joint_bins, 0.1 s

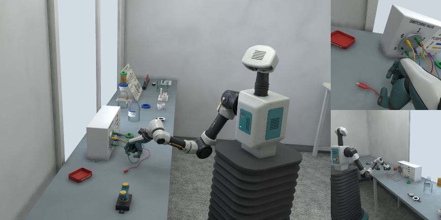R joints 16 17 106 -10 -88 67, 508 -380 66, 26 13 -96, 46 -89 0, 14, tips 18 26 106, 18 67 107, 7 44 74, -10 40 66, -21 39 59. Torso joints 318. Base. Camera 1118 1148 896, -44 -84 -32, -89 45 5

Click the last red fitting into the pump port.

129 126 126 127 130 128 38 128 128 128 128 128 128 128 128 128 128 128 128 128 128 128 128 128 128 128
